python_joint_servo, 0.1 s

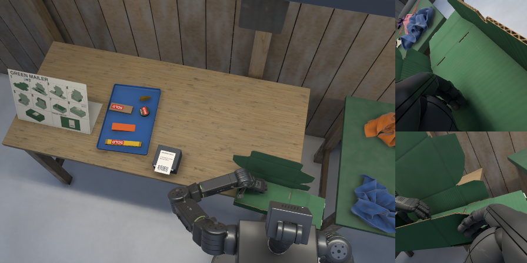R joints -65 14 10 125 -59 34 139, 228 -163 849, 25 89 -37, 96 -27 0, 58, tips 13 4 105, 18 75 105, 3 75 105, -10 75 102, -23 75 92. L joints 42 36 -72 111 -122 60 149, 419 29 818, 14 9 -99, 8 99 10, 39, tips 12 -13 105, 18 -65 105, 4 -66 105, -11 -66 102, -23 -67 92. Torso joints 754. Base. Camera -121 225 2594, 43 6 -90, 8 -100 -2
right.servo_j([-1.129, 0.253, 0.183, 2.189, -1.028, 0.598, 2.424])
right.gripper.move(0.058)
right.move_thumb(0.013, 0.004, 0.105)
right.move_index(0.018, 0.075, 0.105)
right.move_middle(0.003, 0.075, 0.105)
right.move_ring(-0.010, 0.075, 0.102)
right.move_little(-0.023, 0.075, 0.092)
left.servo_j([0.739, 0.629, -1.263, 1.940, -2.134, 1.041, 2.600])
left.gripper.move(0.039)
left.move_thumb(0.012, -0.013, 0.105)
left.move_index(0.018, -0.065, 0.105)
left.move_middle(0.004, -0.066, 0.105)
left.move_ring(-0.011, -0.066, 0.102)
left.move_little(-0.023, -0.067, 0.092)
torso.move(0.754)
base.move(0.000, 0.000, 0.000)

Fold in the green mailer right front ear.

right.servo_j([-1.042, 0.316, 0.132, 2.202, -1.090, 0.467, 2.547])
right.move_thumb(0.013, 0.005, 0.105)
right.move_middle(0.003, 0.074, 0.105)
right.move_little(-0.023, 0.076, 0.091)
left.servo_j([0.734, 0.620, -1.274, 1.920, -2.153, 1.042, 2.601])
left.gripper.move(0.046)
left.move_thumb(0.013, -0.014, 0.105)
left.move_index(0.019, -0.078, 0.105)
left.move_ring(-0.011, -0.067, 0.102)
